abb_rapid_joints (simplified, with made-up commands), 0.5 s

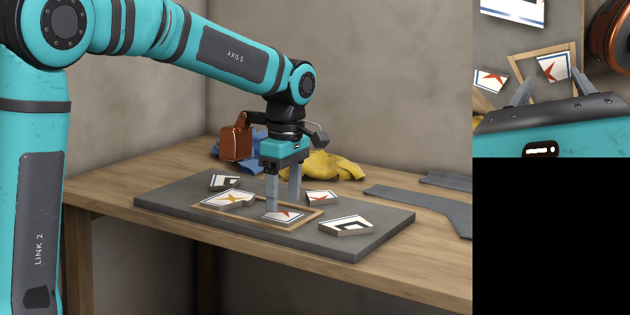R joints 0 2 108 0 70 -98, 658 2 62, 0 0 -100, -99 -14 0, 73. Camera -461 -848 532, 73 63 -27, 66 -75 2
MoveAbsJ [-0.2,1.9,108.1,0.1,69.8,-98.1], v10, fine, tool0;
g_MoveTo 73.5;

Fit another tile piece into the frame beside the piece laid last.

MoveAbsJ [-1.3,12.8,93.5,0.0,73.2,-57.5], v300, fine, tool0;
